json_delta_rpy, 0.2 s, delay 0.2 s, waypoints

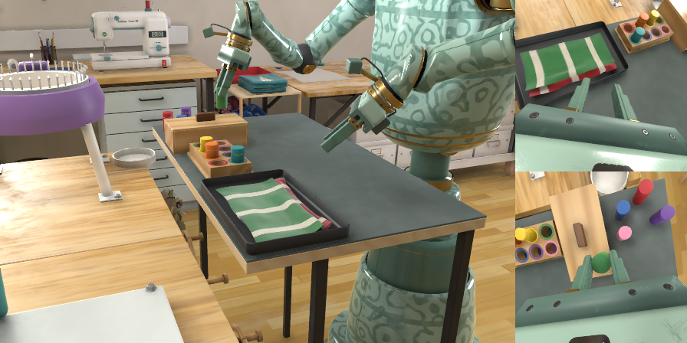R 484 -284 132, 38 0 -93, 0 -100 0, 29. L 408 192 123, 58 -40 -71, -57 -82 -1, 39. Base. Camera 884 1049 427, -33 -87 -35, -94 35 1

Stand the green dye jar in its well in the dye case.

{"right": {"position": {"x": 8.4, "y": 53.4, "z": 1.0}, "rotation": {"roll": 0.1, "pitch": -0.2, "yaw": 0.5}, "grip": 0.23}, "left": {"position": {"x": -0.2, "y": -0.1, "z": -0.1}}, "base": {"forward": 0.1, "left": -0.1, "turn_left": 0.0}}
